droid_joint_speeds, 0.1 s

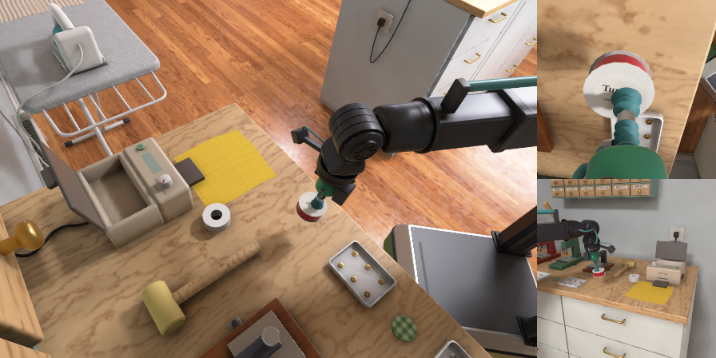R joints -18 89 116 105 0 -82 -132, 739 221 84, 12 4 -99, -50 -86 -9, 0. Torso joints 644. Camera 817 568 613, 3 -59 -80, -99 -13 6

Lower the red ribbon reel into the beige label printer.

[0.05, 0.11, -0.007, -0.006, 0.01, 0.33, -0.05, 1.00, 0.001]
